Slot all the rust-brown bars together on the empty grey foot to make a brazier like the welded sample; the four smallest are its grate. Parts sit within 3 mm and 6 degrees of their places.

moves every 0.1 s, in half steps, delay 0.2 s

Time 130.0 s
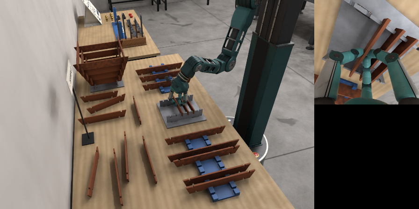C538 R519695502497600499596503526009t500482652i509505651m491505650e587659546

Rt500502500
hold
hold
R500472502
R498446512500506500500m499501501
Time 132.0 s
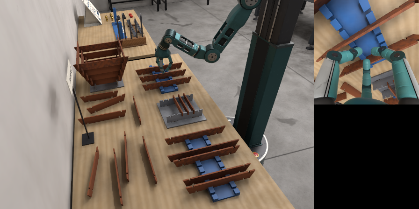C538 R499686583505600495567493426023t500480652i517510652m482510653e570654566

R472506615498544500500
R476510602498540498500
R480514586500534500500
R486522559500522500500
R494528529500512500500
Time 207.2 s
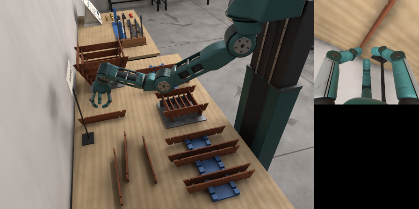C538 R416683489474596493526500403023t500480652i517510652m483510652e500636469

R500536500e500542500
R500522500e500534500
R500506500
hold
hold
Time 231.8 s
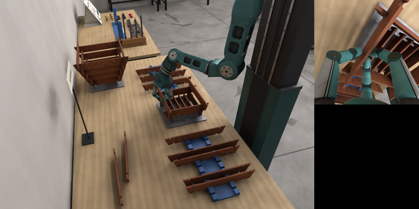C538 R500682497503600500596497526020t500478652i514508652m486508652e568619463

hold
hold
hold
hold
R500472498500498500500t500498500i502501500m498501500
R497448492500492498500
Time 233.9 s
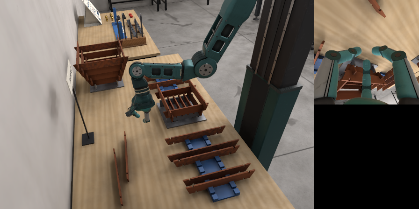C538 R473675454487596526456471585028t500478652i519511653m481511653e539612458

R461506435505422509500
R461508435504422512500
R461510437503424510500
R466510444501432510500
R471512454499442508500
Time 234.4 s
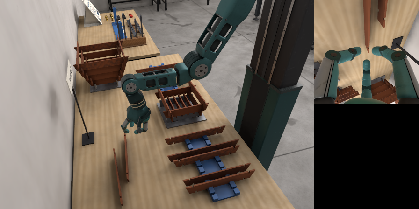C538 R462677435463592513413461531028t500478652i519511653m481511653e531607449

R479518467499458506500
R487520480501474504500
R495514491500486502500
hold
hold
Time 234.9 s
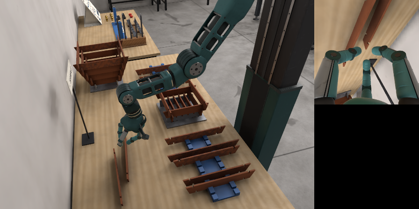C538 R454682423455589494412455486028t500478652i519511653m481511653e524603444

hold
R500500500
R500510500e500510500
R500526500e500528500
R500540500e500540500
R500544500e500542500
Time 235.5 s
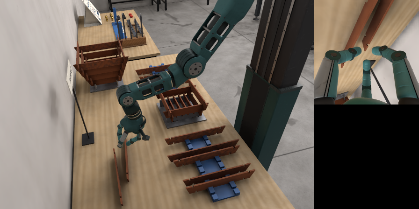C538 R454683423455589493412455486028t500478652i519511653m481511653e524603444

R500538500e500542500
R500524500e502530500
hold
hold
hold
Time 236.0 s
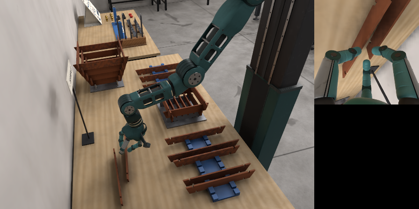C538 R454693423455589493412455486028t500478652i519511653m481511653e524614444

hold
R498516500
R498530500
R500532500
R500530500
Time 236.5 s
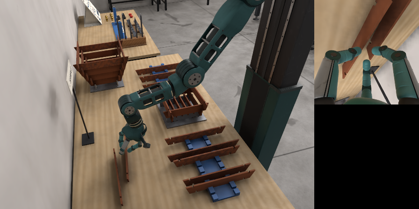C538 R454694423455589493412455486028t500478652i519511653m481511653e524613444

R500526500
R500520500t500503500i497498500m503498500
R500512500t500505500i495497500m505497500
R500506500t500505500
Rt500505500i495497500m505497500
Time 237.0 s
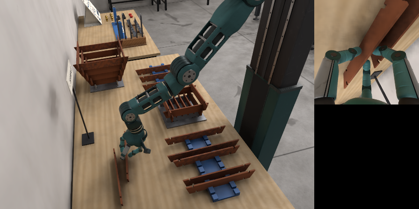C538 R454702423455589493412455486027t500479652i519511653m481511653e518609442

Rt500505500i495497500m505497500
R500500500t500499500i495497500m505497500
Rt500499500i494497500m505497500
Ri494497499m506497499
Ri494496499m506497499
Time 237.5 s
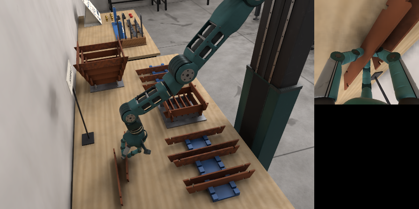C538 R454703423455589493412455486013t500484653i512507653m488507653e517608442

Ri494497499m506497499
Rt500511495i487493492m512493492
Rt500521489i477486481m523487482
Rt500528483i469482471m530483472
Rt500526484
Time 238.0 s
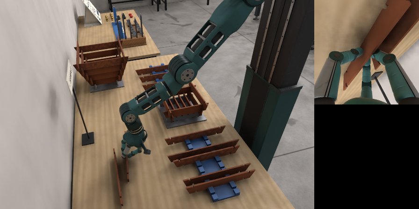C538 R454703423455589493412455486005t500483653i506504653m493504653e517607442

hold
R498496500
R498494500
hold
hold
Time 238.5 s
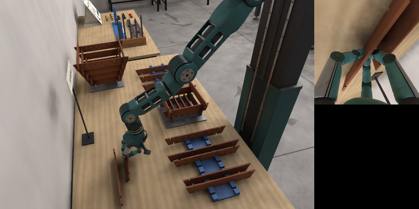C538 R454703423455589493412455486001t500486652i505503652m495503651e517607442

hold
R500480500
R498458502
R497436521500492498500
R496416543501480494500
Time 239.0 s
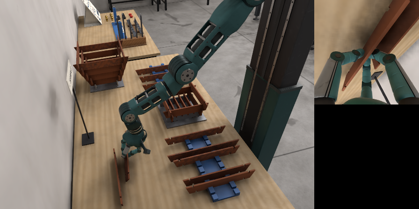C538 R454701423455589493412455486001t500486652i505503652m495503651e519609443

R498418571503470492500
R497430591503464492500
R488440599506460497500
R480442600507458507500
R484448601510458511500
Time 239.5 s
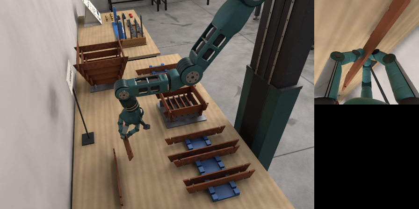C538 R453682437463592486414460467000t500486652i505503652m495503651e524615451

R492452604513460508500
R507456606517462504500
R523462606520462499500
R538470602519464493500
R548472600519468489500
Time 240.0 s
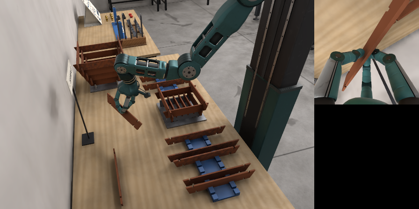C538 R450669465465591480436461434000t500486652i505503652m495503651e525616462

R560476595516470486500
R571480589514472484500
R580482582510474482500
R587486575507474481500
R591490570508472483500
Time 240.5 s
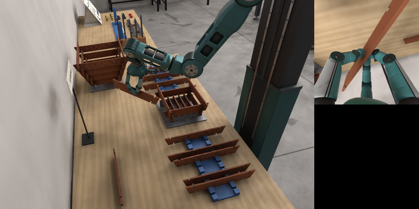C538 R465662492480597485457478412000t500486652i505503652m495503651e531619470

R591492570508468485500
R589496572509464491500
R585500571512460496500
R586504563514456498500
R586506553514456500500
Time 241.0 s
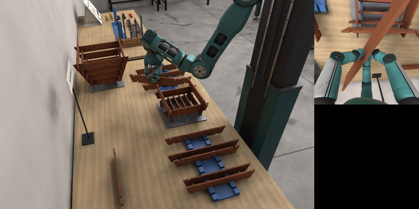C538 R489661513498599489482489402000t500486652i505503652m495503651e543624474

R580508535514460500500
R568512521512464500500
R544522508508476501500
R523528503504488501500
R508518501
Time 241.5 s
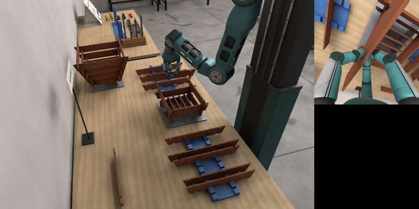C538 R511663526500600500520500402000t500486652i505503652m495503651e562629468

R502504500502498500500
hold
hold
hold
hold
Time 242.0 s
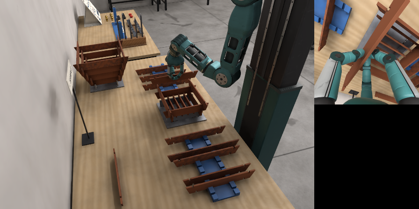C538 R514668526500600503526503403000t500486652i505503652m495503651e566629465

R502496500
R502498500
hold
hold
hold
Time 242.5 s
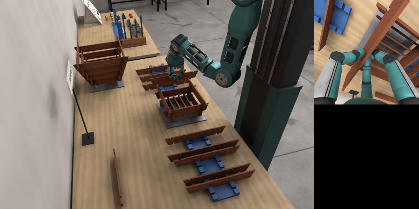C538 R515668526500600503526503403000t500486652i505503652m495503651e566629465

R500506500494500499500
R500514500486502498500
R500512502487502496500
R500508502492500497500
R500508500
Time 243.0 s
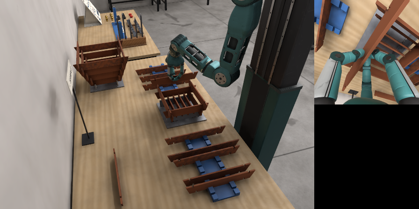C538 R515670526500600497525497403000t500486652i505503652m495503651e565629467

R502510498
R500512498
R498512500
R502510500
R506504497
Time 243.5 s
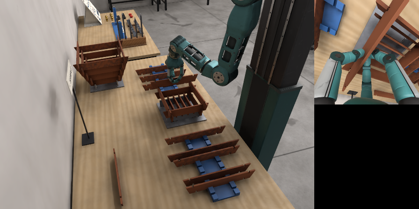C538 R514674526502600493525493403000t500486652i505503652m495503651e564629468

R504502499
R499502504
R496500501
R499500494
R499506496
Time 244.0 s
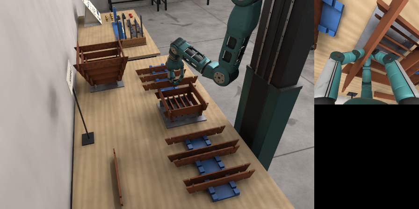C538 R515676526502600493525493403000t500486651i505503652m495503651e564629467

R498508500
R500504500
hold
R500500500
hold
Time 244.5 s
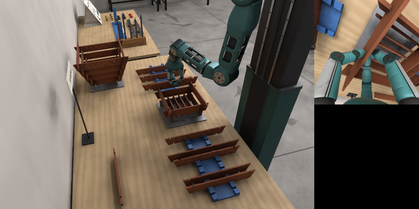C538 R515677526502600494525493403000t500486651i505503652m495503651e565629467

R500502500t500519489i477487481m523487482
Rt500507497i491495495m508495495
Rt500499500i501500500m499500500
Rt500499500
Rt500499500i501501500m499501500
Rt500498499i501501499m499501499
Rt500494499i506503499m494503499
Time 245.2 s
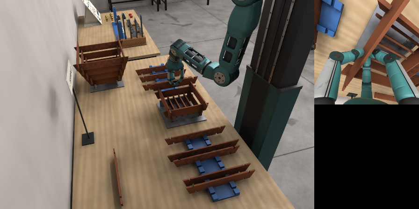C538 R515677526501600494525494403005t500484652i507504652m493504652e565629467

Rt500492500i511506500m490506500
R500500500t500495501i511506500m489506501
Rt500500501i506503501m494503501
Rt500503501
Rt500503500
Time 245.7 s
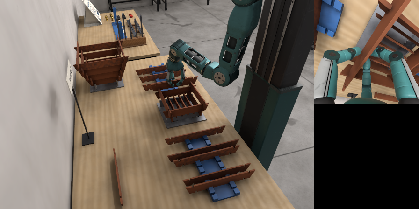C538 R515678526502600494525493403023t500477652i516509652m484509652e565629467

Rt500502500
hold
hold
R498472498
R494446489500496500500t500499500
R475448453502484502500
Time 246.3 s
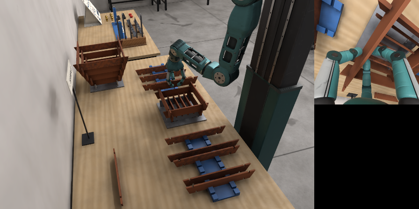C538 R515678526502600494525493403024t500480652i518510652m482510652e565629467

R458464417504472501500
R449478396506464501500
R446486388506462503500
R444492387505460503500
R444496387505460505500
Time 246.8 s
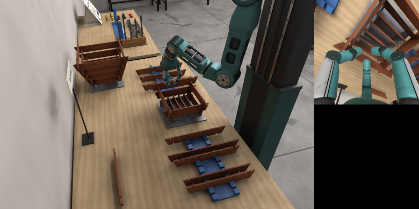C538 R507667511502600498543497410024t500479652i518510652m482510652e567629463

R444500387505462505500
R444504387503462506500
R444506387503460506500
R444510387503460508500
R444514387501460508500
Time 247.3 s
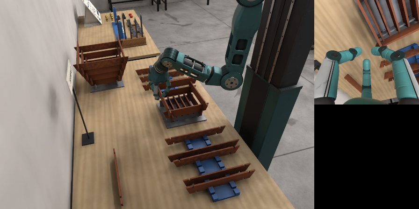C538 R492665480497600504573505431024t500479652i518510652m482510652e568630461

R444518389501460508500
R444522391501462508500
R444526391501462508500
R444530391499460508500
R444532391499462508500
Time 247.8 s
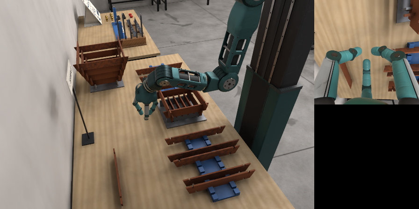C538 R476669449490599505592512463024t500479652i518510652m482510652e561629457

R445536393499462508500
R445538393499462508500
R447540394497462508500
R449540398497464508500
R455540411497468508500
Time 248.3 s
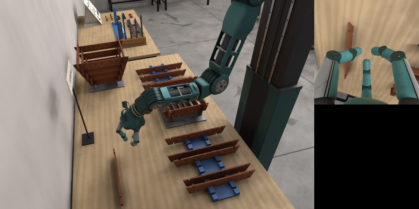C538 R460680416481598501598519501024t500479652i518510652m482510652e545624446

R463538426497474506500
R475538453497482505500
R486534476
R495522493498496502500
hold
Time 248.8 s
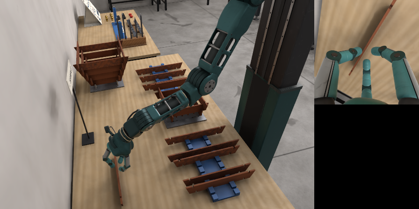C538 R451689398477597495594523523024t500479652i518510652m482510652e534618438

hold
R500500500
R500502500
R500514500
R500526500
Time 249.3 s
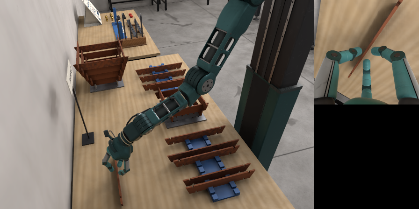C538 R450692397476597494594524525024t500479652i518510652m482510652e533616437

R498530500500502500500
R498528500
R500524500
R502520500t500503500i498499500m501499500
R502514500t500505500i496498500m503498500
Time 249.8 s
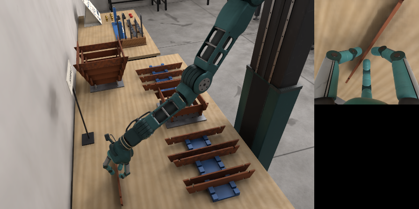C538 R450698397476597494594524524024t500479652i518510652m482510652e529613434

R500506500t500505500i496497500
Rt500505500i496497500m503498500
R500500500t500505500i495497500m503498500
Rt500503500m503498501
Rt500499500i495497500m504498501
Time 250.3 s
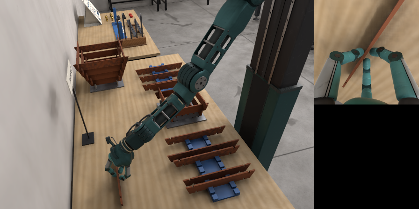C538 R450701397476597494594524524016t500484653i514508653m485509652e526611432

Ri495497499m504498500
Ri494497499m505497499
Ri494497499m505497499
Rm505497499
Rm504498500
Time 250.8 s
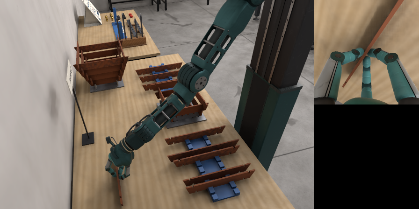C538 R450701397476597494594524524009t500484653i509505653m490506653e526611432

Rt500507497i492496496m505497497
Rt500517492i480489486m517490488
Rt500526485i470483474m527484476
R496494501t500527483i468482470m530483473
R496486501
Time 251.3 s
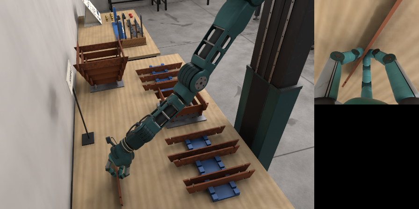C538 R450701397477597494594524524004t500484653i506504653m494504652e526611432

R500466498i469482472
R508442497500502500500
R532426483500504498500
R566426467501508494500
R590436453503514492500
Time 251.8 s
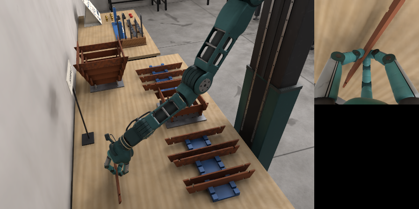C538 R450695396477597494594524523000t500487652i505503652m495503651e532616436

R599446446503516492500
R601452445501516492500
R600454448501518492500
R600452448501518490500
R602454447501518490500
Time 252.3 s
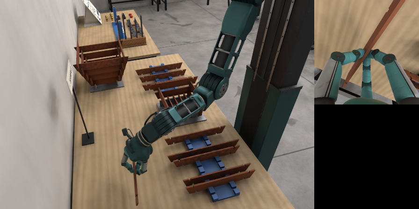C538 R474679384483599498598517513000t500487652i505503652m495503651e547622435

R602454447501518490500
R598454448501518490500
R590460451501516492500
R581468456499514494500
R564482467499512494500
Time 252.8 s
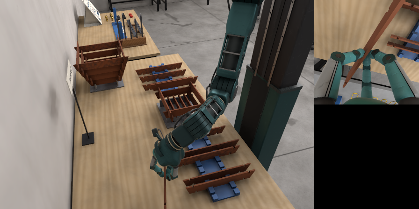C538 R502667370493600500600507497000t500487652i505503652m495503651e554621428

R543498478499508496500
R524506486500506498500
hold
hold
R500496500500500500500
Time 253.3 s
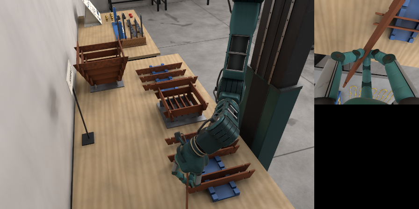C538 R518665362497600500599503488000t500487652i505503652m495503651e558619422

hold
R500496502 B499500498
B497500492
B494500484
B490500475
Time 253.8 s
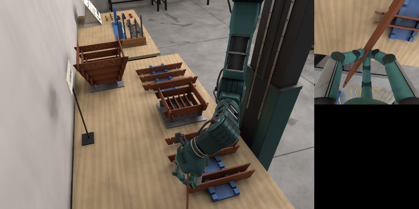C538 R518665362497600500599503488000t500487652i505503652m495503651e558619421

B487500467
B484501459
R500494502 B481501451
B478501446
B476501440
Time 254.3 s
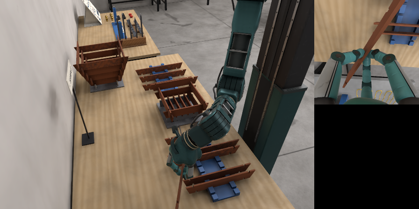C538 R513665372497600501597503477000t500487652i505503652m495503651e559619427

B474502434
R502496502 B472502429
B470502427
B469502424
R500496500 B469502421
